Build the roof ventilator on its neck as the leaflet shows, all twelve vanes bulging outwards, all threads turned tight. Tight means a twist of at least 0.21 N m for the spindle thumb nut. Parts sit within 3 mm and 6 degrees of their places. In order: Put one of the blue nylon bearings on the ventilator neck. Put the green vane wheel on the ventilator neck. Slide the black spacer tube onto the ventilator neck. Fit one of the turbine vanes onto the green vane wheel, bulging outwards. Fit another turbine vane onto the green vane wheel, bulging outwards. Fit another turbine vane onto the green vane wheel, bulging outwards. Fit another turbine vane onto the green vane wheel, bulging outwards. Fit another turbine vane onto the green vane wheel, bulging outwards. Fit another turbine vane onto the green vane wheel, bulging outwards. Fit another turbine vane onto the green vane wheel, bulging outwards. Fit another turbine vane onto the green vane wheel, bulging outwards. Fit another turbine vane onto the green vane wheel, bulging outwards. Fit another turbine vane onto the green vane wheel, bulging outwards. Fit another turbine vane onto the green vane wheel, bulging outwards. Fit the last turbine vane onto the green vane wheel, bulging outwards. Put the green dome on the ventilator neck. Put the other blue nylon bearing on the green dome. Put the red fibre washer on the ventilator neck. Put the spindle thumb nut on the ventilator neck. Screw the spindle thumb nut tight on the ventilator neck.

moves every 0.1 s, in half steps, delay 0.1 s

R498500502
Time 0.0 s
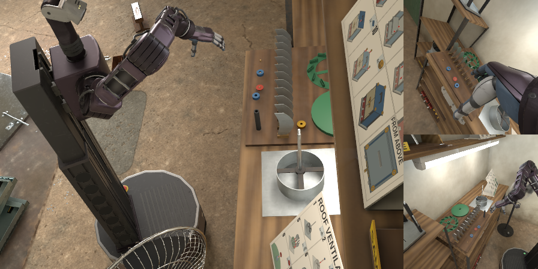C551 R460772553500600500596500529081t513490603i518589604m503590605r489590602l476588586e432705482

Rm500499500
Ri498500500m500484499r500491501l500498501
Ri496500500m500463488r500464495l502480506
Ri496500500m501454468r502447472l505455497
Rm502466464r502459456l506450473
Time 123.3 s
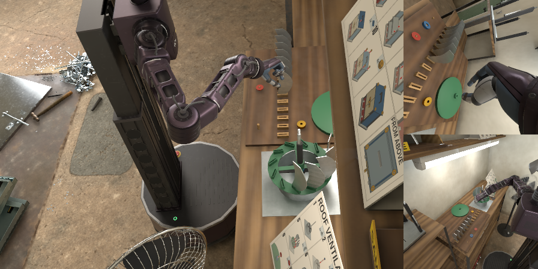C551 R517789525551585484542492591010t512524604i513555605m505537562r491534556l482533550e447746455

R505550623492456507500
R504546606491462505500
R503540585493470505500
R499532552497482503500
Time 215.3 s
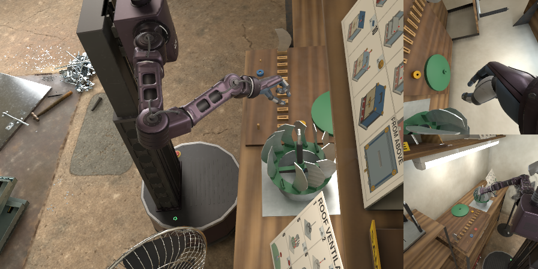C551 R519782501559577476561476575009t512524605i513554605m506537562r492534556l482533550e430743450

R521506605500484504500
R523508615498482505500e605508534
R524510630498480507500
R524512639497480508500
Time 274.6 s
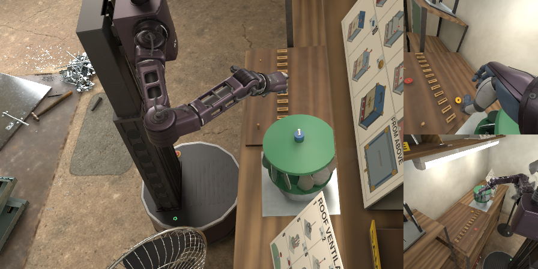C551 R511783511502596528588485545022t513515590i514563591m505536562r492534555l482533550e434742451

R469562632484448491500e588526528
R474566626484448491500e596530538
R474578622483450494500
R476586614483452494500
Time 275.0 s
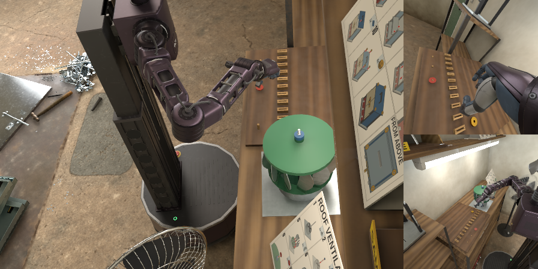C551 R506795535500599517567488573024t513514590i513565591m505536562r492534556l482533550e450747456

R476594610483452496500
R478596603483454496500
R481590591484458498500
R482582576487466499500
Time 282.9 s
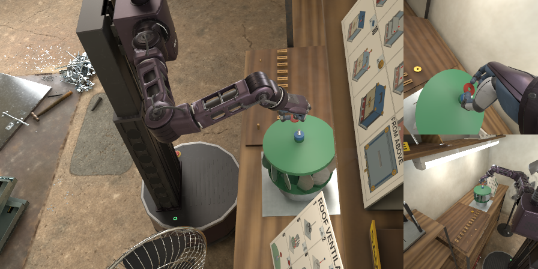C551 R523768462499600501598501517012t514522591i514555592m505537555r492535549l482534544e436738451

R509512469497512499500
R503512492
R499506498
hold
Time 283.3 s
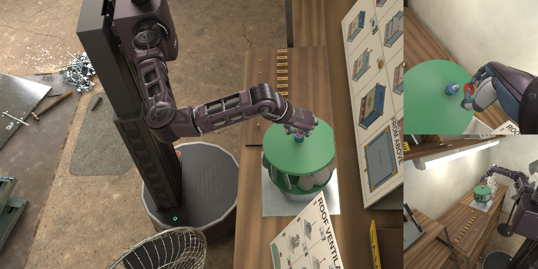C551 R525770453499600500600501507012t515522591i514555592m505537555r491535548l482534544e437739451

R501500502
hold
hold
R499498503
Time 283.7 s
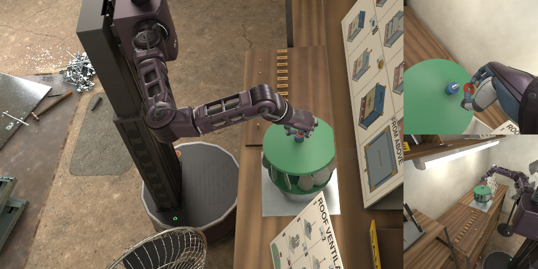C551 R525771453500600500600500507012t515522591i514555592m505537555r491535548l482534544e437739451

hold
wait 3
R497502514503500501500
R495504526
R495504532504500500500t499504498
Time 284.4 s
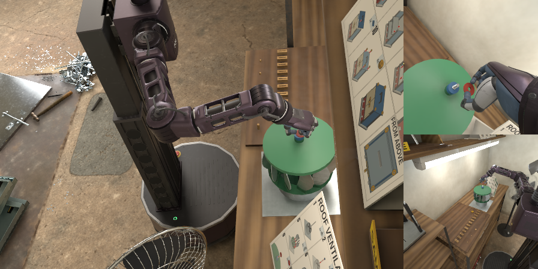C551 R525771454500600500600500507012t515522591i514555592m505537555r491535548l482534544e437739451

R496504529504500500500
R497504520
R498506511501500502500
R500506504
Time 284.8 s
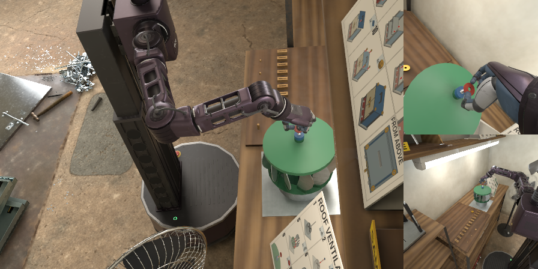C551 R524772459499600503600501507012t514522591i514555592m505537555r491535548l482534544e436739451

R499506503
R499504503
R499504503
hold
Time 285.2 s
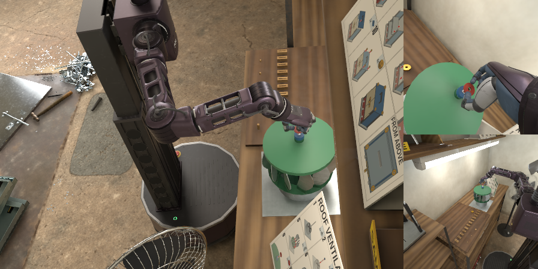C551 R524773459498600503600501507012t514522591i514555592m505537555r491535548l482534544e436739451

hold
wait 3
R500500504
hold
R499502503
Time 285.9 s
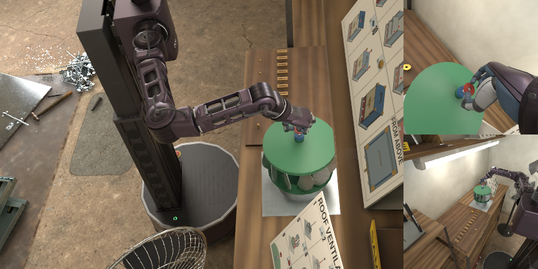C551 R524773459498600503600501507012t514522591i514555592m505537555r491535548l482534544e436739451

hold
hold
R499498503
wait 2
R499504503
R499508503
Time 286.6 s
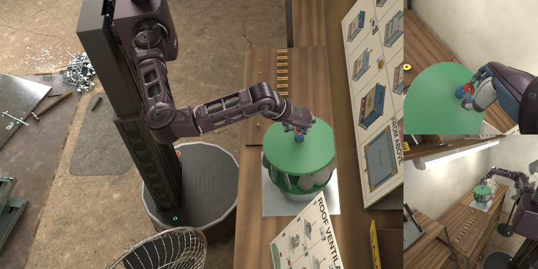C551 R524774459498600503600501507012t514522591i514555592m505537555r491535548l482534544e436739451

R499512503
R499512503
R499514503
R499512503t500503498i501496499
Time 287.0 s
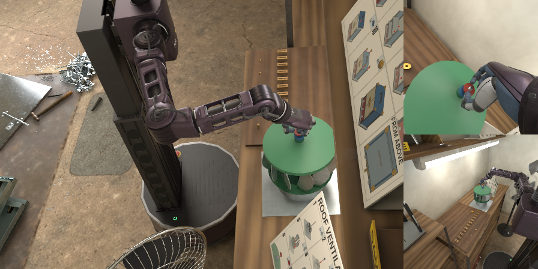C551 R524776459498600503600501507012t514522591i514555592m505537555r491535548l482534544e436740451

Rt500501500i500499500
Rt500499500i500501500
Rt499496500i499503499
Rt499494500i499506500
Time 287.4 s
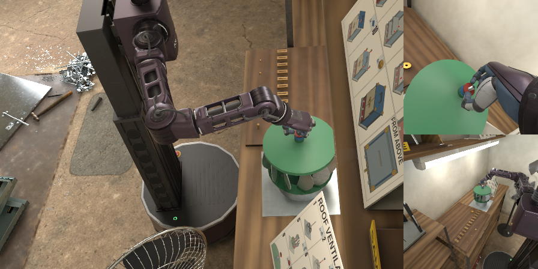C551 R524777459498600503600501507013t514521591i514556592m505537555r491535548l482534544e436740451

Rt499490500i499511499m500499503r500499503l500499503
Rm500500505
Rm500500505
Rt500499500m500500504r500498503l500500501
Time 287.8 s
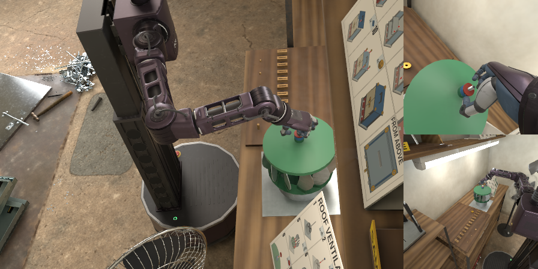C551 R524777459498600503600501507028t513511591i513567591m505537558r491534551l482534546e436740451

Rm500500503l500500501
Rr500499503l500500501
Rm500500501l501500501
Rl501500501
Rr500501501l500500501
R499498503l500500501
R499484503r500501501l500500501
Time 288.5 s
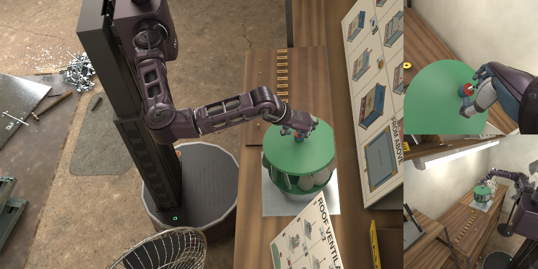C551 R524777459498600503600501507029t513511591i513568591m505537562r491533555l482533548e436740451

R499470503
R501460502
R501462502
R501474502
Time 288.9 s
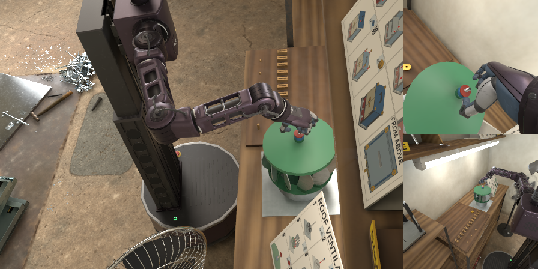C551 R524773459499600503600501507029t513511591i513568591m505537562r491534555l482533549e436739451

hold
hold
hold
Ri500501502m500500501
Rt501497506i500506508m500500510
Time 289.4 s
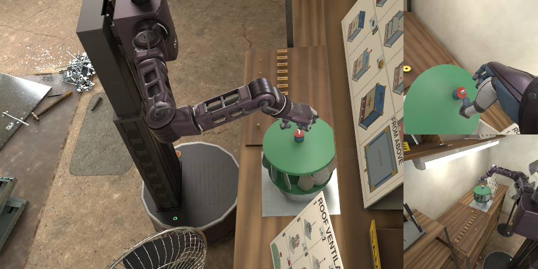C551 R524770459498600503600501507029t513511591i513568591m505537562r491534555l482533549e437739451

Rt501489512i502513513m499512529
Rt500483511i505516510m499531538
Rt501483506i505511505m500548530
Rt500490501i505504501m501540513
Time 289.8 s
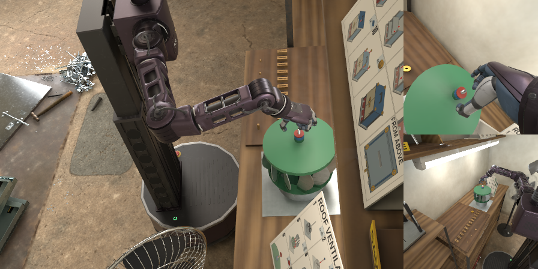C551 R524770459498600503600501507061t514497603i516585605m504557599r491534555l482533549e437739451

Rt499495500i503503500m501524502
Rm501509499
hold
R501502513t500512502i500487501m500489500l501499501
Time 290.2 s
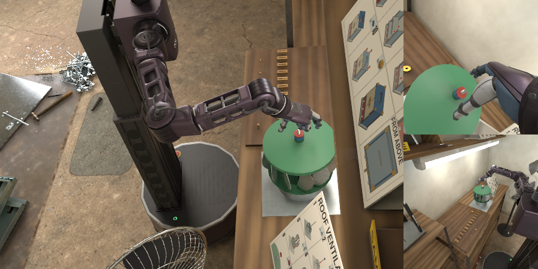C551 R524770459498600503600501507081t513489603i520588604m505589605r491534555l482533549e437739451

R500506528502502499500t500514501i500485501m500488500
R504514554t500512501i500487500m500489500
R509522580502504499500t500507500i500496500m500488500
R513528596502504499500t500504500i500495500m500495500
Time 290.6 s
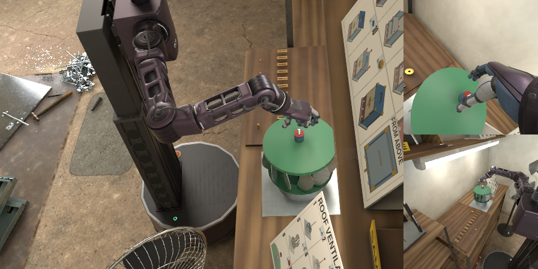C551 R525772465499600503600501506060t513502605i520573605m505577605r491534556l482533550e437739451

R513528596m500495500
R512526586502502499500t500503499m500497500
R509524574502502499500t500499500i500497500m500496500
R511532577504504500500t500505500i500495500m500495499r500500498l500500498
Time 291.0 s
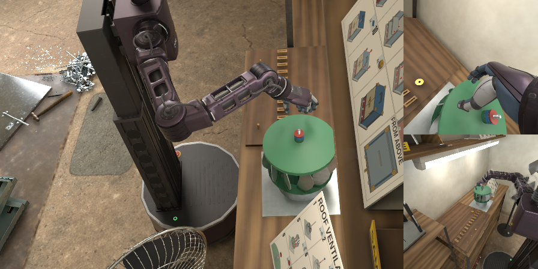C551 R527777482499600504600501504050t513507605i520569605m505569606r491534556l482533550e442741453

R513546589506506500500t500501500i500499500m500499500r501500500l500501500
R513568596508508499500t500506500i500498500m500498500r500500499l500500499e547504516
R512590587513510499500t500501500i500502500m500502500r500500501l500500501e541510516
R509608567516510498500i500502500e534524517
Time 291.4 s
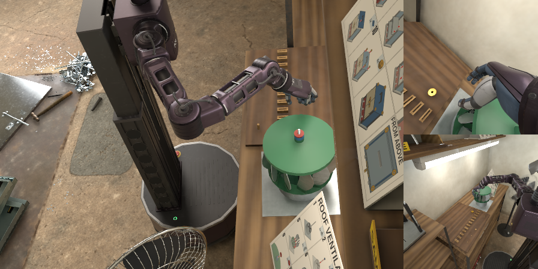C551 R530787499500600509600500500043t513510605i520566605m505566605r492534555l482533549e450743455

R505626545521512498500
R502628527521512498500
R501620519521510498500
R499600515516508498500
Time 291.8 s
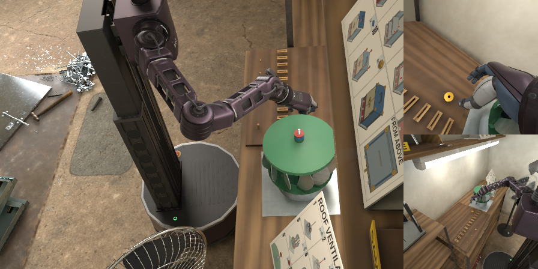C551 R531811507501598521600501492046t513510605i520568605m505568605r492534556l482533550e456749458

R501568513
R499538509
R500516504
R500506504
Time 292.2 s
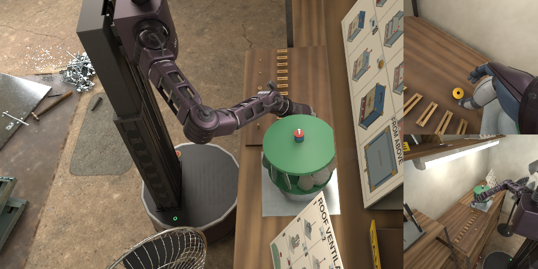C551 R531823509502596527599500490046t513510605i520568605m505568605r492534556l482533550e457757461

hold
hold
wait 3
R500510504
R500522506
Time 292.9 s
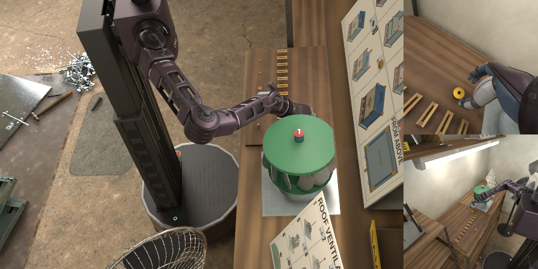C551 R532824510503596527599500490046t513510605i520568605m505568605r492534556l482533550e457757461

R501540513
R502546512t500505500i500495500m500495500
R503544514
R502532510i500495500m500495500
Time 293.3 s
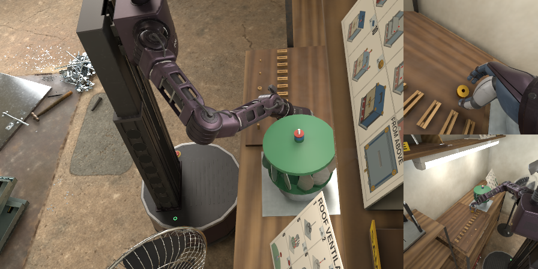C551 R532830511502596527600500490044t513511605i520567605m505567605r492534556l482533550e459761463

R500518506t500504500i500495500m500495500e507504506
Rt500505500i500495500m500495500
Ri500495500m500495500
Rt500505500i500495500m500495500
